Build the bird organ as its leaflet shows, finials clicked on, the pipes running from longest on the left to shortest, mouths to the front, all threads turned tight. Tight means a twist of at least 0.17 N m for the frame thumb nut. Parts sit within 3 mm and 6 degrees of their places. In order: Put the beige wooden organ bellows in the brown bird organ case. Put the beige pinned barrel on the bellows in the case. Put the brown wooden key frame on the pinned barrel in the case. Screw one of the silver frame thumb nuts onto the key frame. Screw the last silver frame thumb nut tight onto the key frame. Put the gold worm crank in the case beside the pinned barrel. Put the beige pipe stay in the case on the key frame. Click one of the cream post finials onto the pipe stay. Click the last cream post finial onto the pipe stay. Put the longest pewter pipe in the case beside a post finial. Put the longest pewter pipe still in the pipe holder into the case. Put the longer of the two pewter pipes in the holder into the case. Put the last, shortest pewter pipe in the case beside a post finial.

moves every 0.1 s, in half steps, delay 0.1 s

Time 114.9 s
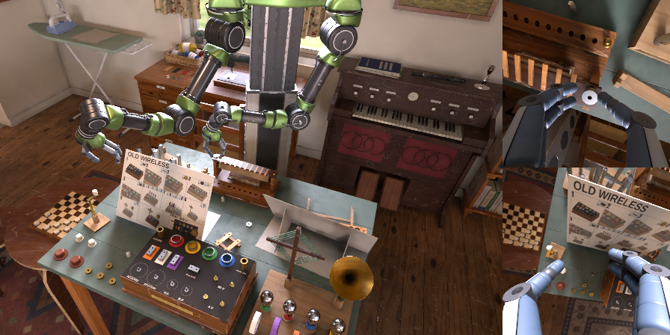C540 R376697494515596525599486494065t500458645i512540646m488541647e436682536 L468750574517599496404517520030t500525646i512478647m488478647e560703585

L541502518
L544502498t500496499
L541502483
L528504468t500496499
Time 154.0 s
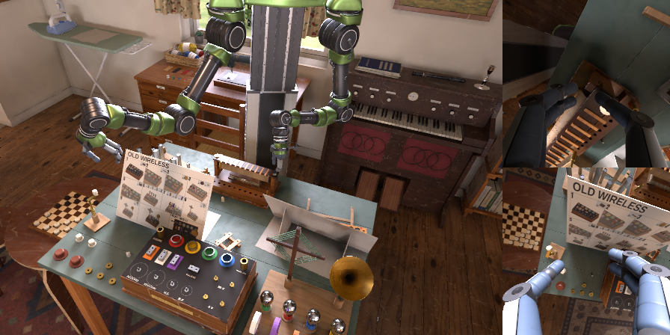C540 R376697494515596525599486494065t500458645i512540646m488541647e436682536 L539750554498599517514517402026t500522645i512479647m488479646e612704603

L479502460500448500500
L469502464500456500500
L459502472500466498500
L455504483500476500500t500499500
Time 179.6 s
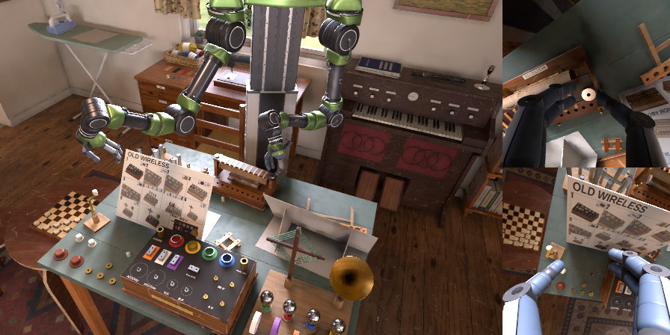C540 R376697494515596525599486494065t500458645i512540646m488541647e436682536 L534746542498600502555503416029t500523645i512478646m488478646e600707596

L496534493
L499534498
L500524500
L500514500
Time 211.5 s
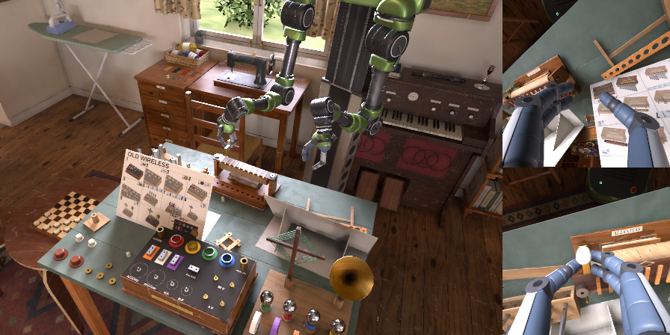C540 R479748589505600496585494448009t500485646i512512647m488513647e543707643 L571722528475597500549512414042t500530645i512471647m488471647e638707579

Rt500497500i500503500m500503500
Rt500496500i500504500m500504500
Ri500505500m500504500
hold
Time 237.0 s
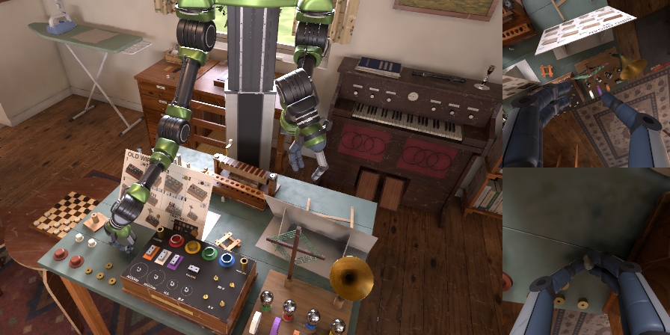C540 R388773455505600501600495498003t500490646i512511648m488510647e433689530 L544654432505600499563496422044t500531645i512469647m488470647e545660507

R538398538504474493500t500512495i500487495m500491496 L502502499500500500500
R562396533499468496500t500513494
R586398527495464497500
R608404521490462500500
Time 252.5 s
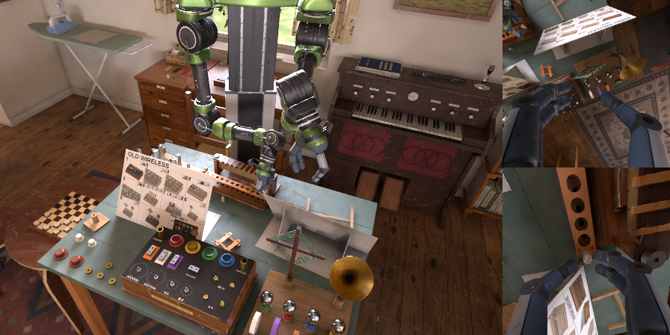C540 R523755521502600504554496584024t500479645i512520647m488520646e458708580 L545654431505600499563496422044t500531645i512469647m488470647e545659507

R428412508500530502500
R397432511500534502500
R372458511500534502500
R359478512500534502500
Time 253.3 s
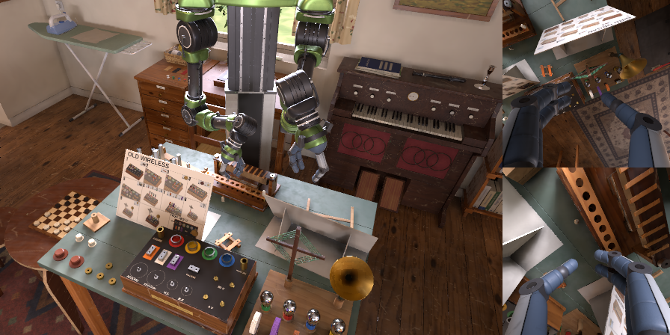C540 R485738524504600502581496558024t500479645i512520647m488520646e443707593 L544654431505600499563496422044t500531645i512469647m488470647e545659507

R412492508500522502500
R439492506500516502500
R469496503
hold
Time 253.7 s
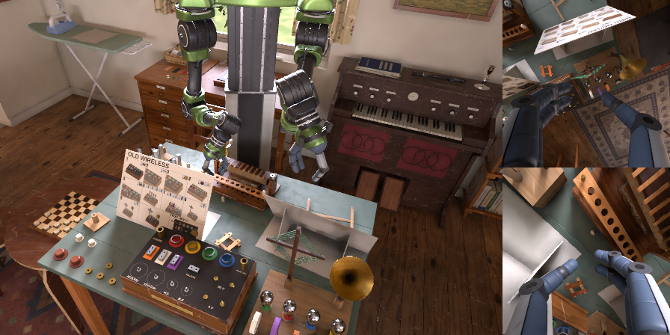C540 R471737525504600502588496547024t500479645i512520647m488520646e440705603 L544654431505600499563496422044t500531645i512469647m488470647e545659507

R498502501
hold
hold
B500503501
B500513503
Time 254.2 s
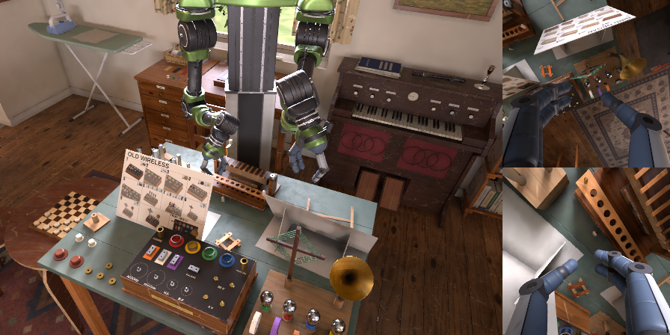C540 R470737525503600502588496547024t500479645i512520647m488520646e440705603 L545654431505600499563496422044t500531645i512469647m488470647e545659507

B500527505
R508500502500500502500 B499541508
B499551511
B499558513
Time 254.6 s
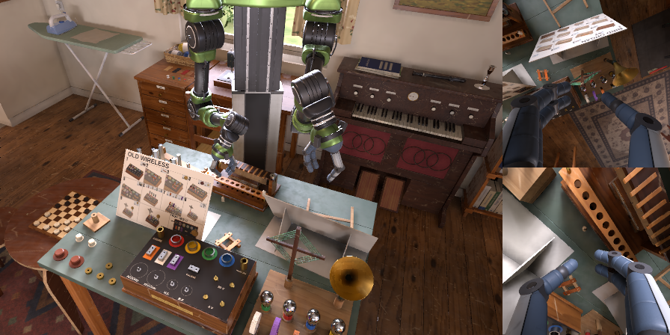C540 R483737525503600502587496548024t500479645i512520647m488520646e450705603 L559654433506600499564496423044t500531645i512469647m488470647e556660508

B499560513
B498558512
B499552511
B498544510
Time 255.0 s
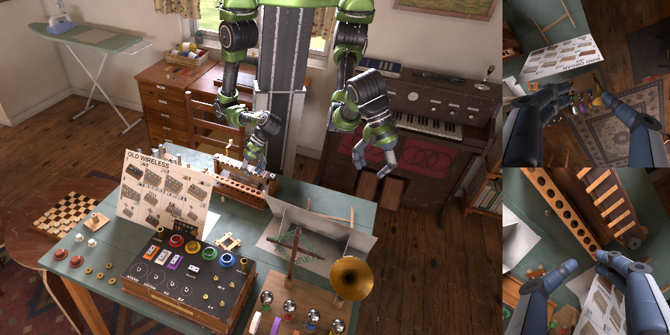C540 R514736528502600501586498552024t500479645i512520647m488520646e476705602 L595653439504600499567496426044t500531645i512469647m488470647e584659511

B499532507
B499517503
B499506498
B497509493
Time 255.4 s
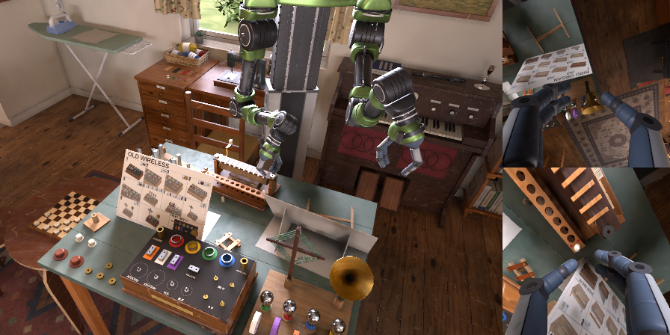C540 R527736527502600502585497553024t500479645i512520647m488520646e492705603 L609654439505600500568496427044t500531645i512469647m488470647e600657513

B496522490
B494537486
L530504505500500502500 B494550481
L526506502 B494559476
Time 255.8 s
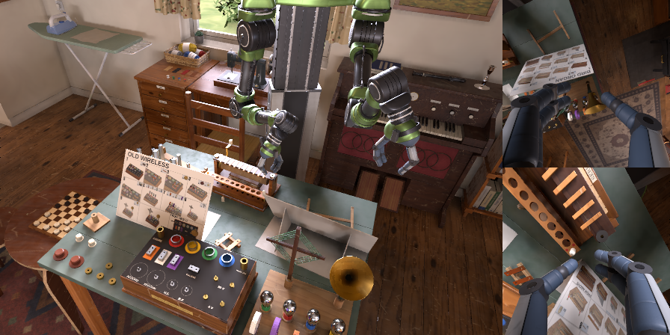C540 R531737532504600502586496551024t500479645i512520647m488520646e498705607 L609653441506600499566495425044t500531645i512469647m488470647e605658515

B494563473
L494504492 B494562475
B492555479
B491544483
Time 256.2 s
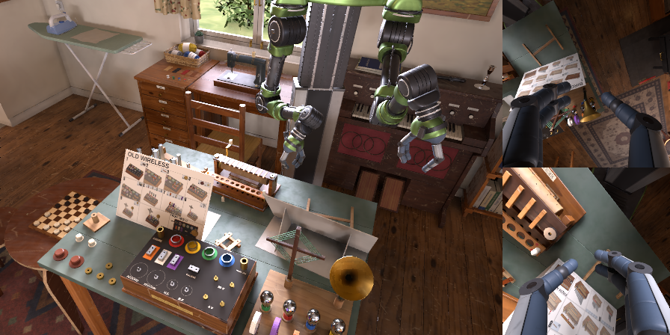C540 R555736540502600501590498544024t500479645i512520647m488520646e524705616 L627653444505600499560496420044t500531645i512469647m488470647e624658517

B492532488
B494521492
B497511496
hold
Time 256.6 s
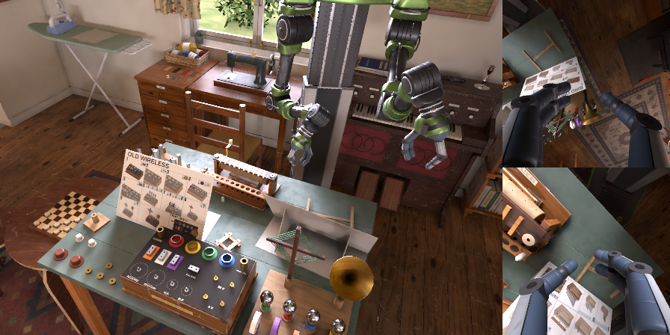C540 R562736544503600501591497541024t500479645i512520647m488520646e541706620 L631653447506600498557495418044t500531645i512469647m488470647e636656518

hold
hold
hold
hold
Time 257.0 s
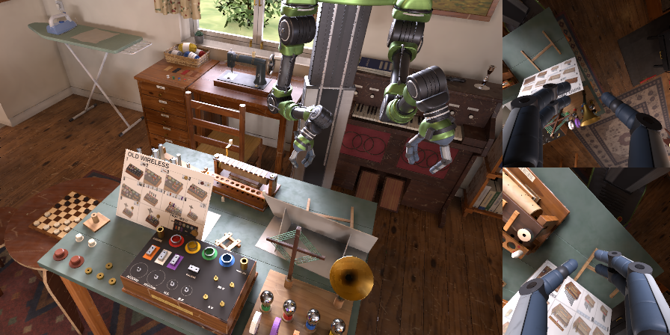C540 R563736543503600502591497541024t500479645i512520647m488520646e542706619 L632654445505600499557496418044t500531645i512469647m488470647e637657518

hold
R505504495
hold
hold
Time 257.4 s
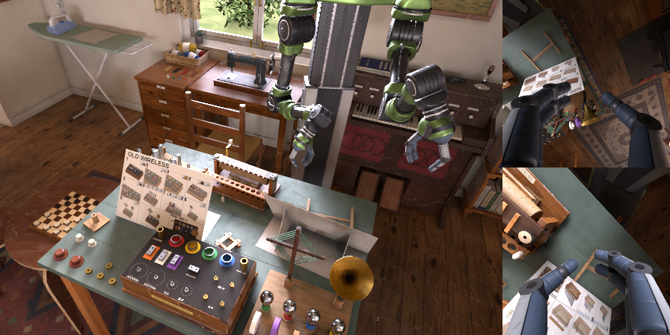C540 R563736544503600501591497541024t500479645i512520647m488520646e542706619 L632654446505600499557496418044t500531645i512469647m488470647e637657518

hold
hold
hold
R477512476500510500500t500501500i500499500 L501504496
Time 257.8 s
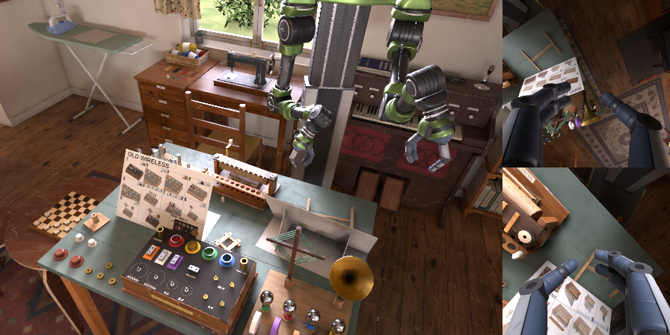C540 R563736544503600501591497541024t500479645i512520647m488520646e542706619 L632653446505600499557496418044t500531645i512469647m488470647e637657518

R453522454500520500500t500503499i500498499m500498500
R419530434500532500500t500502500i500499500m500499500
R397530424500538500500t500502500i500498500m500498500
R377528428500542500500t500499500i500501500m500501500
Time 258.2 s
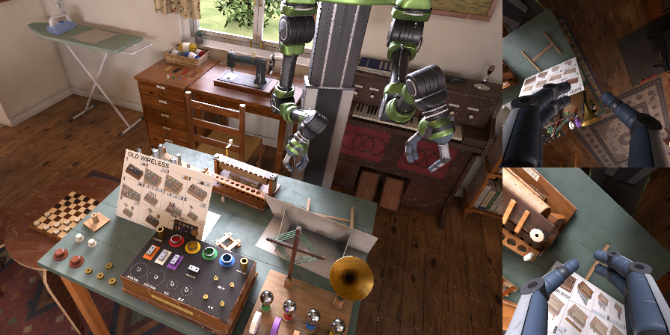C540 R554739536504600501596496529021t500481645i512519646m488519646e546707617 L632654446505600499557496418044t500531645i512469647m488470647e637657518

R367524436500542500500t500499500i500499500m500500501
R358520448500542502500
R353520459500540502500
R352520473500540502500
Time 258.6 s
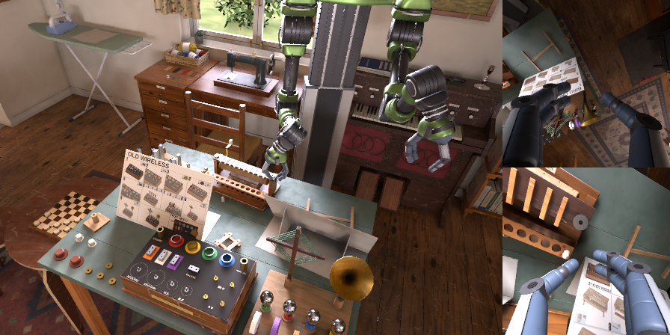C540 R528743525505600500600495502021t500480645i512518646m488519647e551708604 L632654446505600499557496418044t500531645i512469647m488470647e637657518

R351524485500538502500m500500499
R351528498500536502500i500501500
R352534508500536502500
R356542519500534502500
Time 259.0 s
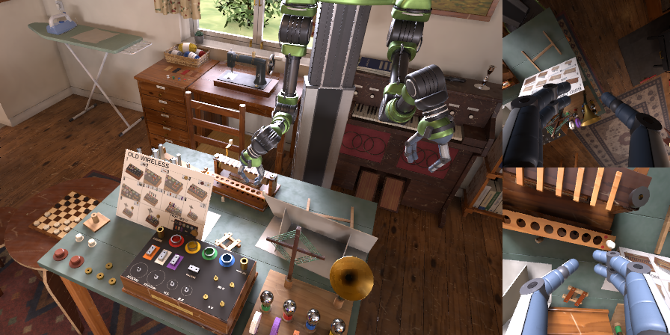C540 R506746524505600499598495482021t500480645i512518646m488519646e549708597 L632654446505600499557496418044t500531645i512469647m488470647e637657518

R362554527501534502500
R373572532501536502500
R389590533501536502500
R420600526500534502500
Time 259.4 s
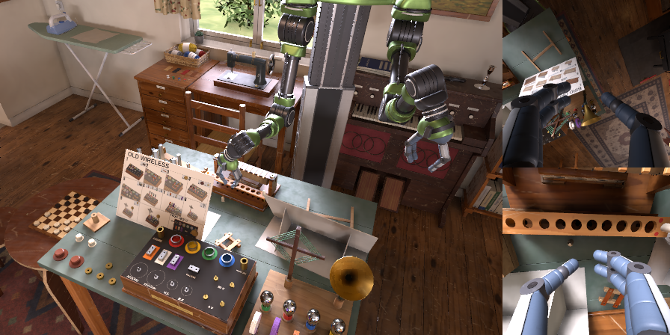C540 R483755529505600499593495462021t500480645i512519646m488519646e544707591 L632654446505600499557496418044t500531645i512469647m488470647e637657518

R448600519499530504500
R475584509500520502500
R491562502500512502500
R499536498
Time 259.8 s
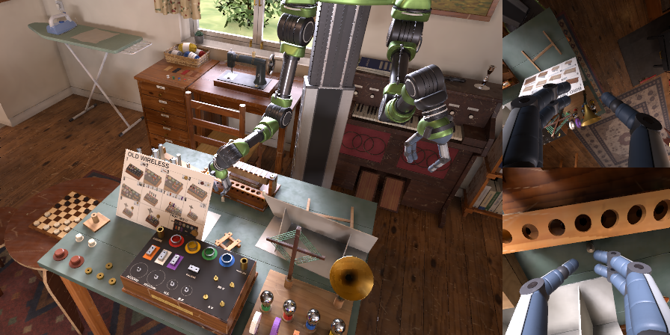C540 R474771532505600498585495448021t500480645i512519646m488519646e539706587 L631654446505600499557496418044t500531645i512469647m488470647e637657518

hold
R501508496
hold
hold
hold
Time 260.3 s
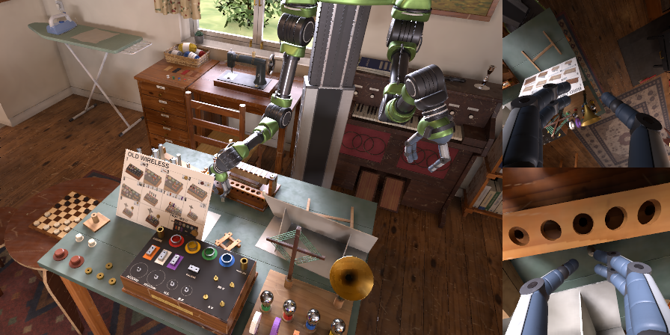C540 R474774532504600497585495447021t500480645i512519646m488519646e539706587 L632654446505600499557496418044t500531645i512469647m488470647e637657518

hold
hold
hold
R501506494
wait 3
R511512496
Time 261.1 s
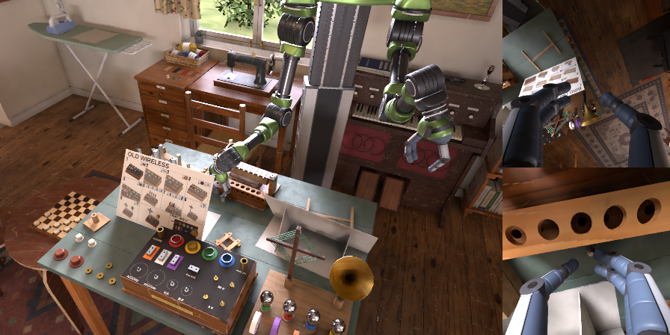C540 R474774532504600497585495447021t500480645i512519646m488519646e539706587 L632654446505600499557496418044t500531645i512469647m488470647e637657518

R521522499500502500500
R521532499
R513538499
R505536497
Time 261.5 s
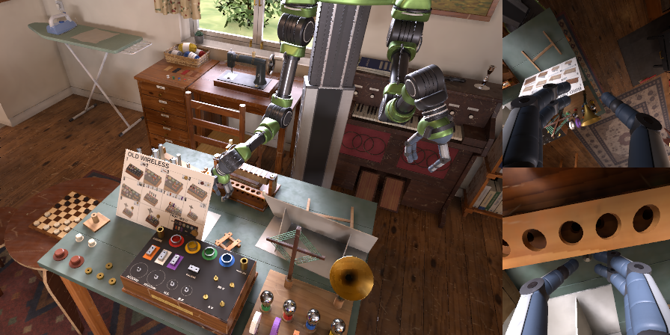C540 R476777532504600497584495447021t500480645i512519646m488519646e540706587 L632654446505600499557496418044t500531645i512469647m488470647e637657518

R501530496
R501520496
hold
R500506498
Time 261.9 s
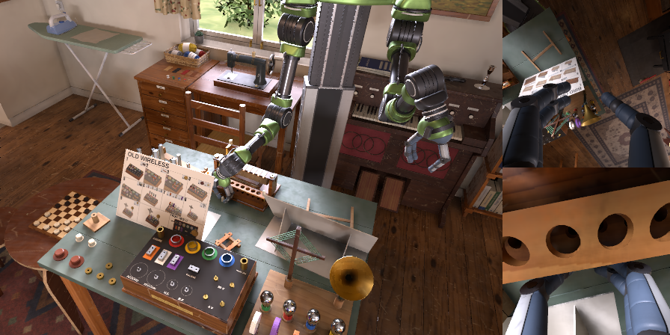C540 R477781532504600497584495447021t500480645i512519646m488519646e539706587 L631654446505600499557496418044t500531645i512469647m488470647e637657518

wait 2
Rt500504500i500495500m500496500
hold
Rt500504500i500495500m500496500
Rt500504500i500495500m500496500
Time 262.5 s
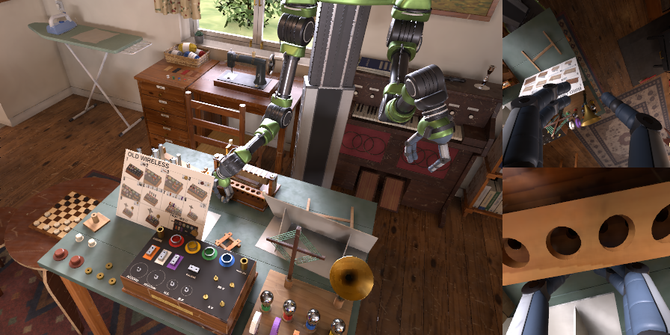C540 R477781532504600497584495447015t500483645i512515647m488516646e539706587 L632654446505600499557496418044t500531645i512469647m488470647e637657518

Rt500504500i500495500m500496500
Rt500504500i500495500m500496500
Rt500502500i500498500m500496500
Rt500499500i500500499m500496500
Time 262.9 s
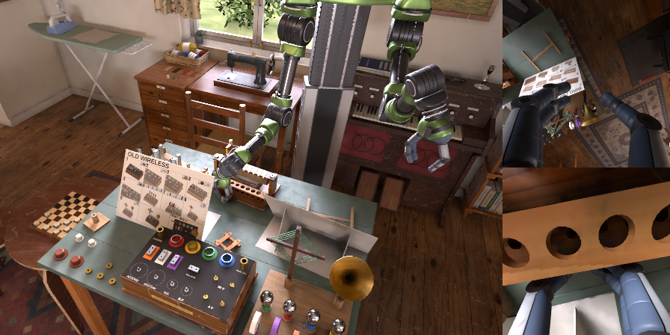C540 R477781532504600497584495447007t500487645i512511647m488512646e539706587 L632654446505600499557496418044t500531645i512469647m488470647e637657518

Rm500498500
Rt500505498i500495498m500498499
Rt500510496i500492498m500496498
Rt500509497i500494498m500497498
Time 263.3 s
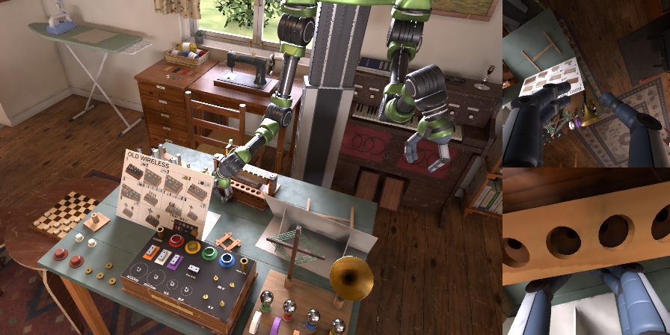C540 R477781532504600497584495447007t500486645i512511646m488510647e539706587 L632654446505600499557496418044t500531645i512469647m488470647e637657518

R501492496t500508497i500494498m500495498
R499468496i500493498
R492438500500504500500m500494498
R480410508500508500500i500493497
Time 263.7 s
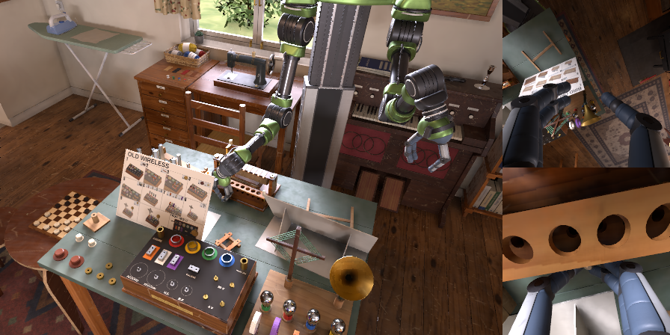C540 R477778532504600497584495446004t500489645i512510647m488510646e540706587 L631654446505600499557496418044t500531645i512469647m488470647e637657518

R465398525502512500500
R450394548502514500500t500508497i500492497m500493497
R436406571502514500500t500509497i500491497
R429424590500514500500t500510496i500491496m500492497
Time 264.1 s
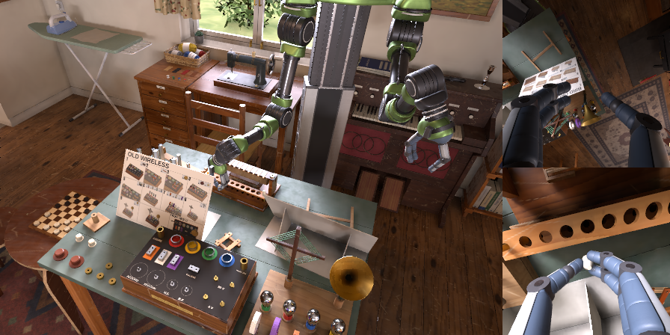C540 R472762536503600497581495442003t500489645i512510646m488510646e539706588 L632654446505600499557496418044t500531645i512469647m488470647e637657518

R432454595500514500500
R442488589500512500500
R458516566502510500500
R477532536
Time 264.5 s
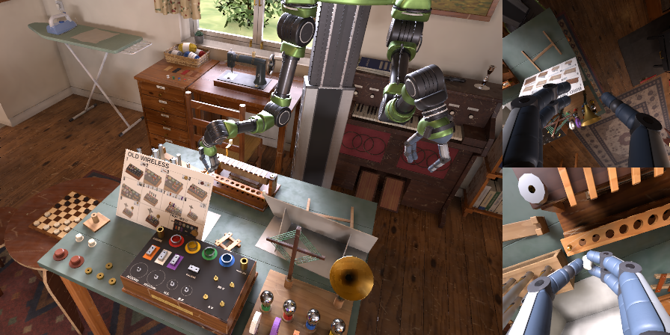C540 R460752552504600496576495435003t500489645i512509646m488510646e538706591 L631654446505600499557496418044t500531645i512469647m488470647e637657518

R493532513
hold
hold
hold
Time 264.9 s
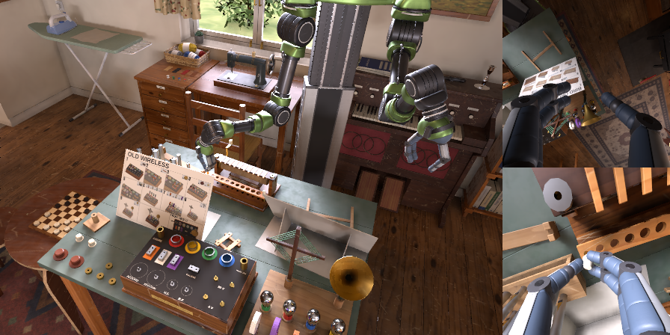C540 R457757557504600497574495433003t500489645i512509646m488510646e538706593 L632654446505600499557496418044t500531645i512469647m488470647e637657518

hold
hold
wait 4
R500506498
R500508498
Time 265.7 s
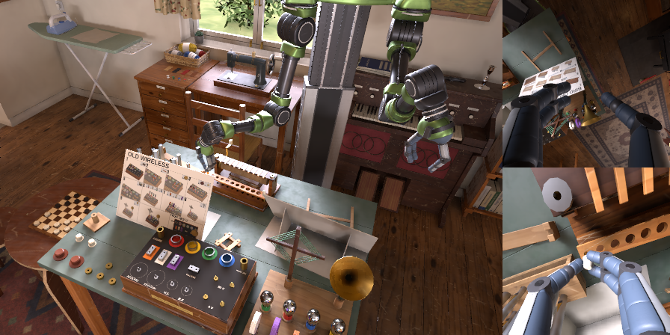C540 R457757557503600497574495433003t500489645i512509646m488510646e538706593 L632654446505600499557496418044t500531645i512469647m488470647e637657518

R500514500
R500516498
R500518498
R500518498
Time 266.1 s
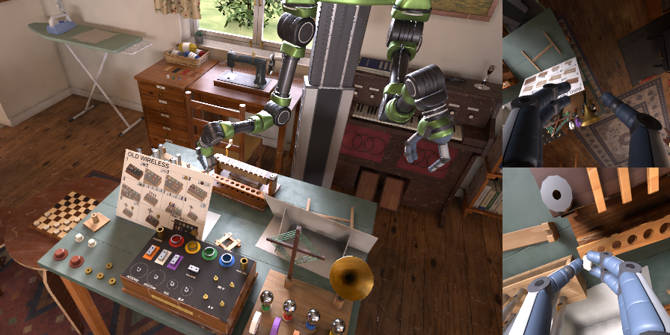C540 R457758557503600497574495433003t500489645i512509646m488510646e538707593 L632654446505600499557496418044t500531645i512469647m488470647e637657518

R500516498
R500514498
hold
hold
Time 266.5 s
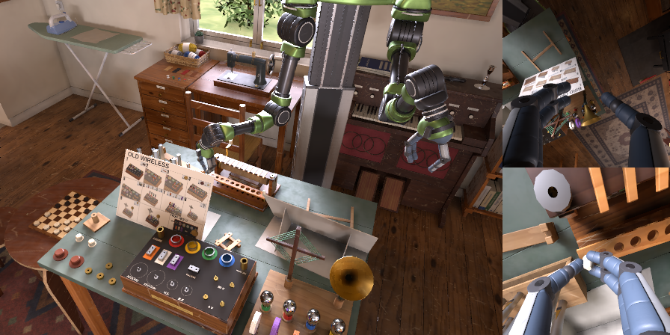C540 R457761557503600497574495433003t500489645i512509646m488510646e538707593 L632654446505600499557496418044t500531645i512469647m488470647e637657518

hold
Rt500505498i500495498m500496498
Rt500501500i500499500m500499500
Rt500498500i500501500m500502500
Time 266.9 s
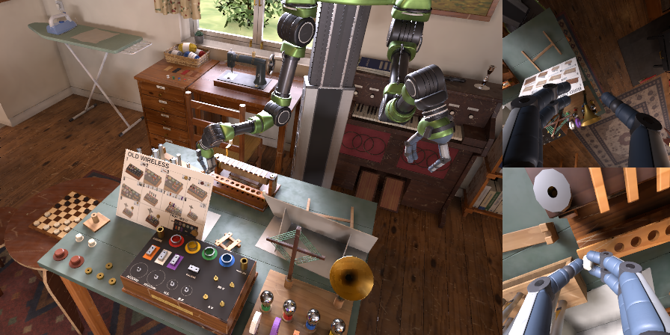C540 R457761557503600497574495433003t500489645i512509646m488510646e538707593 L632654446505600499557496418044t500531645i512469647m488470647e637657518

Rt500497500i500503500m500503500
Rt500496500i500504500m500504500
Rt500492500i500510500m500509500
Rt500492500i500512500m500511500
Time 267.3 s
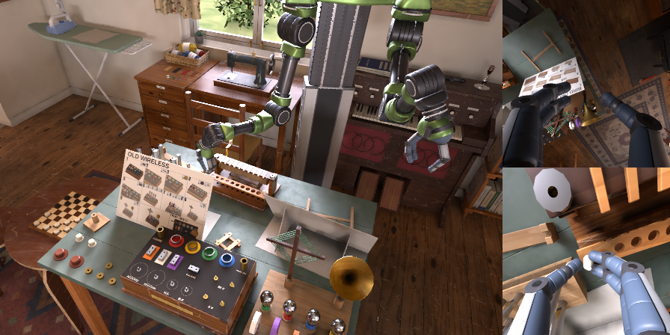C540 R457761557503600497574495433014t500483645i512514646m488515646e538707593 L631654446505600499557496418044t500531645i512469647m488470647e637657518

Ri500508500m500507500
R501502496i500503500
hold
hold
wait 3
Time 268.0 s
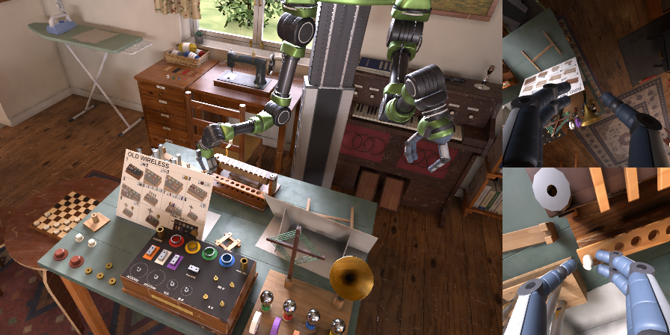C540 R457761557503600497574495433026t500478645i512522646m488522646e538707593 L632654446505600499557496418044t500531645i512469647m488470647e637657518

R500492498
R500474498
R506464491
R517466481
R525478473
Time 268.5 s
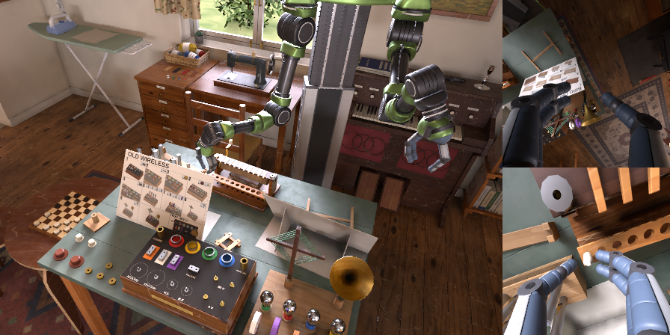C540 R457757557503600497574495433026t500478645i512522646m488522646e538707593 L631654446505600499557496418044t500531645i512469647m488470647e637657518

R527492473
R522500478
hold
hold
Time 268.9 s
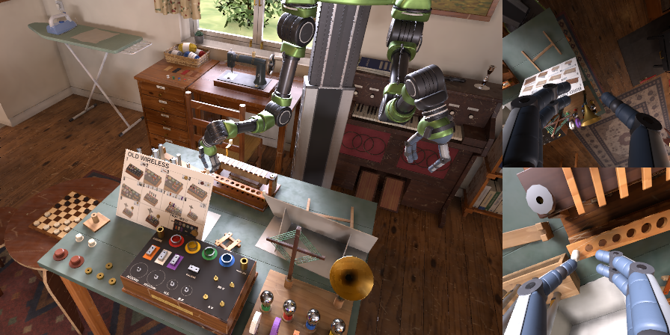C540 R461754553503600497574496433026t500478645i512522646m488522646e539707592 L632654446505600499557496418044t500531645i512469647m488470647e637657518

hold
hold
R503504497
R503506497
R503510497
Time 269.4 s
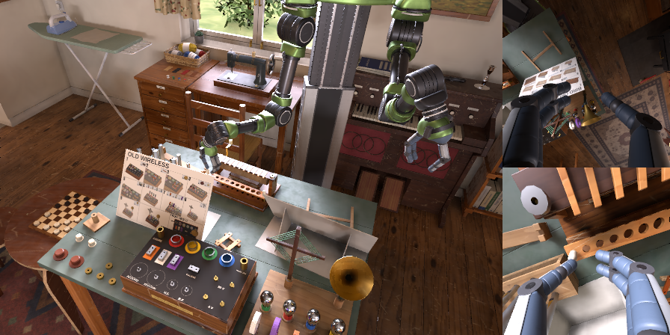C540 R462754553503600497574495433026t500478645i512522646m488522646e539707592 L631654446505600499557496418044t500531645i512469647m488470647e637657518

R502516499
R502520499
R503524497t500499501
hold
